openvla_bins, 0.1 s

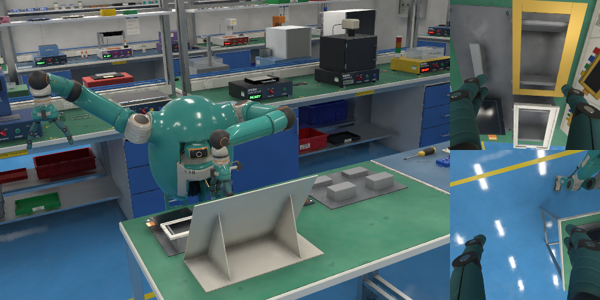R -653 -27 1708, 6 95 32, 96 -14 24, 126, tips 0 -75 146, 12 74 147, -12 74 147. L -6 183 1674, 5 94 35, 43 30 -85, 123, tips 0 70 146, 12 -69 146, -12 -70 146. Base. Camera 824, -5 -94 -33

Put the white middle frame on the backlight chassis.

128 128 128 128 128 128 255 128 128 128 128 128 128 128 128 128 113 132 117 128 128 128 249 128 128 128 128 128 128 128 128 128 128 128 128
